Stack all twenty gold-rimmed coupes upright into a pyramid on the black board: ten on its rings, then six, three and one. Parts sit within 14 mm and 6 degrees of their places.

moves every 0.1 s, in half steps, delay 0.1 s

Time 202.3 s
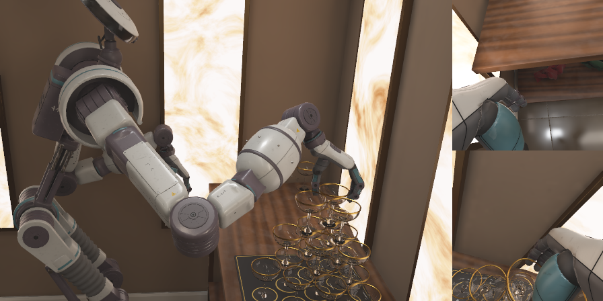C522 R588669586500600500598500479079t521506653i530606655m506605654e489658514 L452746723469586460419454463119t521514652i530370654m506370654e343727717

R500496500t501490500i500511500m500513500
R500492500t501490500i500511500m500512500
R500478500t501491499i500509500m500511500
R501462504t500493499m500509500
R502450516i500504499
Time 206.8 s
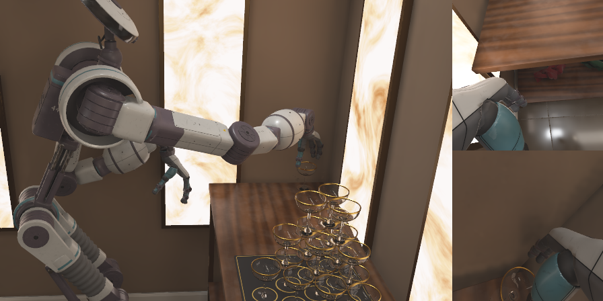C522 R599718763500600500564500577119t521488652i530628654m505628655e517657650 L452746723469586460419454463119t521514652i530370654m506370654e343727717

R503552496t500508501i500490501m500492500e499500506
R502538500t500509500i500490500m500490500e499496506
R500520500t500510500i500490500m500490500
R500506500t500510500i500490500m500489500
Rt500510500i500490500m500489500
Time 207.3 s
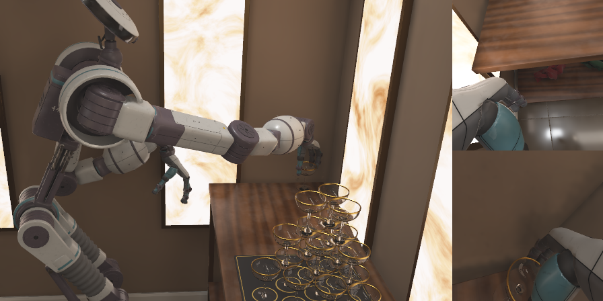C522 R600727763500600500564500577094t522500653i530613655m506616654e517656651 L453746723469586460419454463119t521514652i530370654m506370654e343727717

Rt500511500i500492500m500489500
Rt500509500i500497500m500495500
Rt500499500i500501500m501500500
R500496500t500502500i500497500m500500499
R500482500t500507500i500493500m500498500e509486493
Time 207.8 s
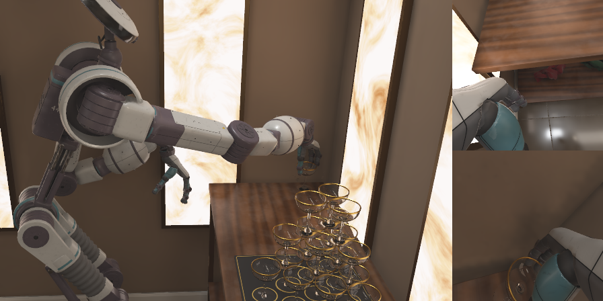C522 R600727762500600500564500577076t522509653i530605655m506605655e517656651 L452746723469586460419454463119t521514652i530370654m506370654e343727717

R500464498t500511500i500492500m500497500e521474483
R500440486m500497500e531472462
R498426469t501512499i499491499m500495499e536476440
R497414449e541478417
R495416431t501511500e542480401
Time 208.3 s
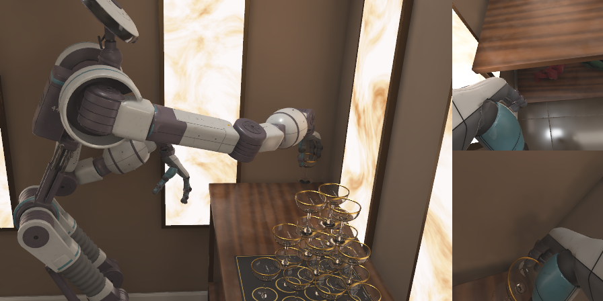C522 R600714759501600500564499577073t521510653i530604655m506603654e522651643 L453746723469586460419454463119t521514652i530370654m506370654e343727717

R493424416e539482392
R494426410e528492395
R494432406e520496398
R493438404498502502500
R493438402
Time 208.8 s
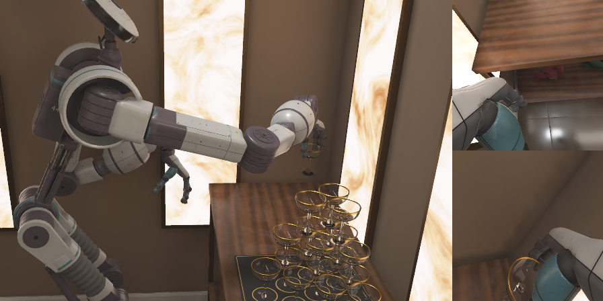C522 R597696737501600501564499576073t521510653i530603655m506603654e531648616 L452746723469586460419454463119t521514652i530370654m506370654e343727717

R493440402
R493444400500500502500
R493444400e501480403
R494446398500502502500e497476403
R492446398e492476406
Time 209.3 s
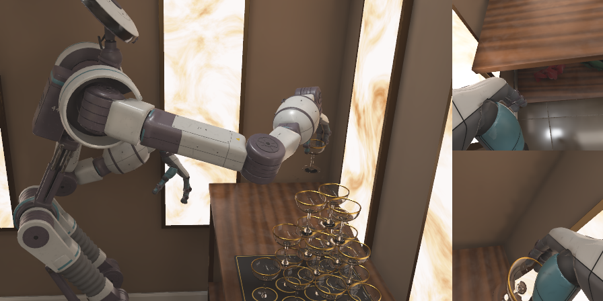C522 R595681711501600500565499576073t521510653i530603655m506603654e533645590 L453746723469586460419454463119t521514652i530370654m506370654e343727717

R492450398e488478408
R492450398
R492452398498502502500
R494450396
R494450396
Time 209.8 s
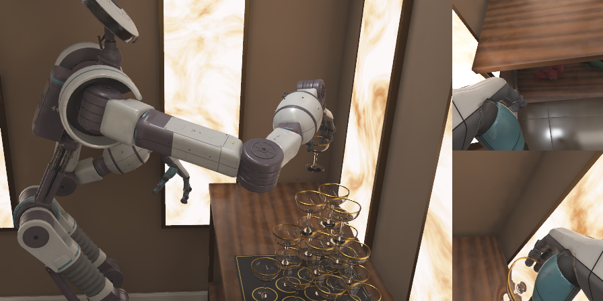C522 R592668684500600500566499575073t521510653i530603655m506603654e529639565 L453746723469586460419454463119t521514652i530370654m506370654e343727717

R492450396e473472416
R492450398500502500500e469470417
R492450398e466474421
R492450398e464472424
R492452398
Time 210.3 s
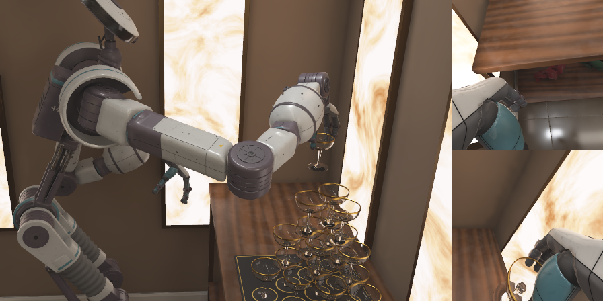C522 R590655658501600501567499574073t521510653i530603655m506603654e522633543 L452746723469586460419454463119t521514652i530370654m506370654e343727717

R494448398498502502500
R494452398
R492454398
R492454398
R492454396
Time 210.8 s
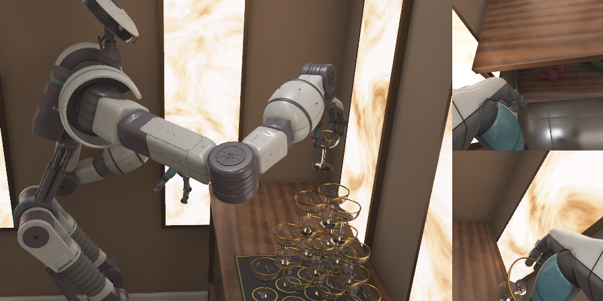C522 R588643631500600500568500573073t521510653i530603655m506603654e511627525 L453746723469586460419454463119t521514652i530370654m506370654e343727717

R492456396500502502500e447474440
R492458398e449472445
R492460398
R492464396
R492466394500502500500
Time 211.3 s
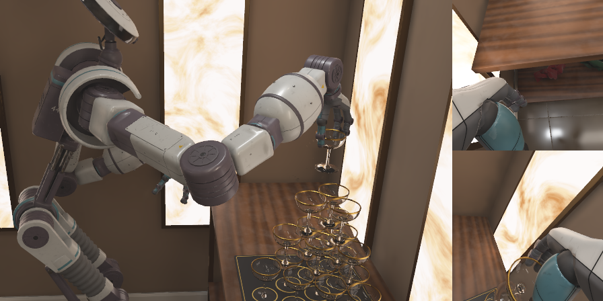C522 R585632603500600501568500573073t521510653i530603655m506603654e497621510 L452746723469586460419454463119t521514652i530370654m506370654e343728717

R490476394
R490486398
R493502414
R494520437
R497530463
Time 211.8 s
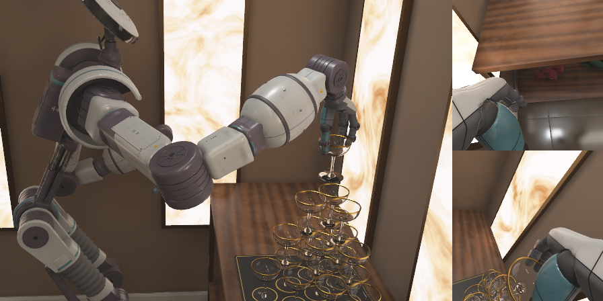C522 R583628578500600501569499572073t521510653i530603655m506603654e482617499 L452746723469586460419454463119t521514652i530370654m506370654e343728717

R500526484
R501516494
hold
R500500502498500500500
hold
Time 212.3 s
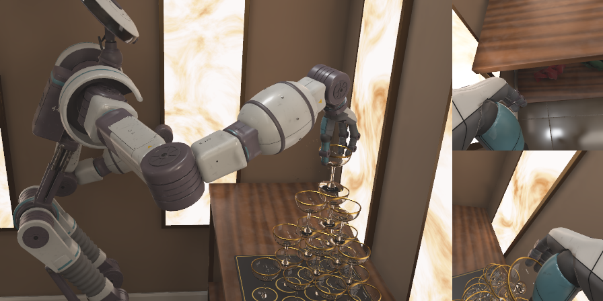C522 R583633574500600500569500572073t521510653i530603655m506603654e478617496 L453746723469586460419454463119t521514652i530370654m506370654e343728717

hold
R500514500
R500530498
R500534498
R500528498
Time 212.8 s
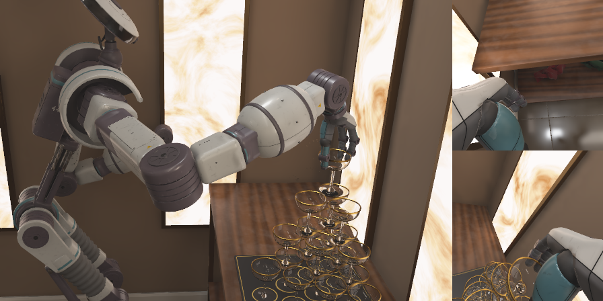C522 R583637574500600500569500572073t521510653i530603655m506603654e477617495 L452746723469586460419454463119t521514652i530370654m506370654e343728717

R500520500502500500500
R500514500
R500506500
hold
hold
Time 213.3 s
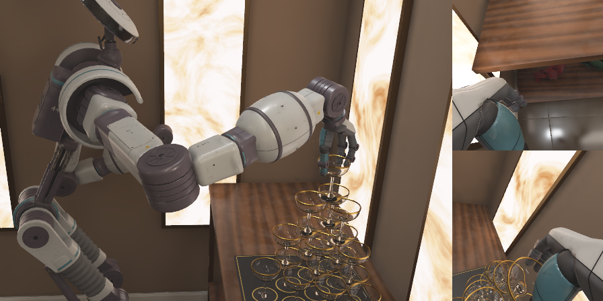C522 R583641574500600501569500572073t521510653i530603654m506603654e476617495 L452746723469586460419454463119t521514652i530370654m506370654e343728717

Rt500506500i500496500m500498500
Rt499500500i500500501m500500501
Rt500499500i500501500m500501500
hold
R500500500t500499500i500501499m500501499
Rt500499500m500502500
R500498500t500495500i500505500m500505500
Rt500492500i500509500m500510500
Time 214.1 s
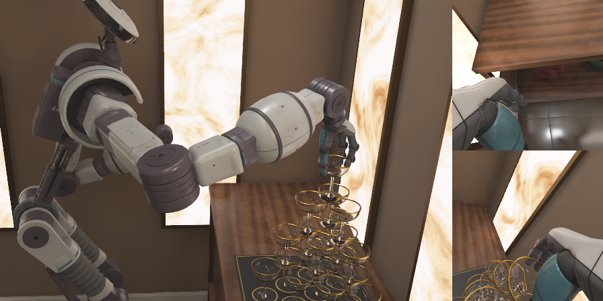C522 R583641574500600500569500572077t521508653i530606654m505605654e476617495 L452746723469586460419454463119t521514652i530370654m506370654e343728717

Rt500490500i500511500m500512500
R500498500t500490500i500511500m500512500
R500496500t500490500i500510501m500511501
R500492500t500490499i500510500m500510500
R500480500t500494499m500507500
